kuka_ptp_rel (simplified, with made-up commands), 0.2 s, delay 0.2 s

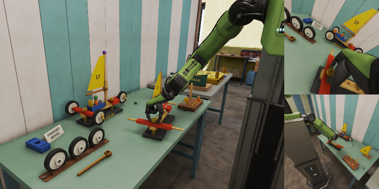R joints -29 42 115 -84 98, 279 -429 100, -1 1 -100, 24 -97 -2, 18, tips 12 23 125, 18 67 125, 7 45 69, -10 42 62. Torso joints 799. Base. Camera 915 113 493, -68 -67 -31, -71 70 3

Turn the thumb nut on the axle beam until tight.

GRIP(0.0)
SET_thumb({thumb_x 5.1, thumb_y 7.1, thumb_z 0.2})
SET_index({index_x -3.6, index_y -7.0, index_z -0.7})
